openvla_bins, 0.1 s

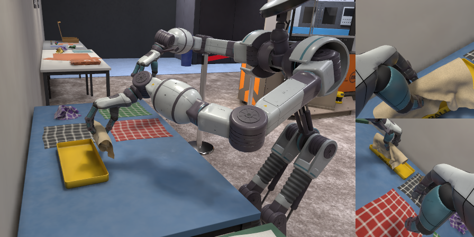R -162 -178 1533, -10 96 26, -74 10 -66, 49, tips 21 23 154, 30 93 155, 6 93 155. L -308 42 1185, -34 92 19, 85 21 49, 29, tips 21 -30 154, 30 -79 155, 6 -80 155. Base. Camera 1433, 4 -94 -33

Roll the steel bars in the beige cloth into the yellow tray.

128 128 128 128 128 128 106 128 128 128 128 128 128 128 128 128 119 129 125 127 126 130 31 128 128 128 128 128 128 128 128 128 128 128 128
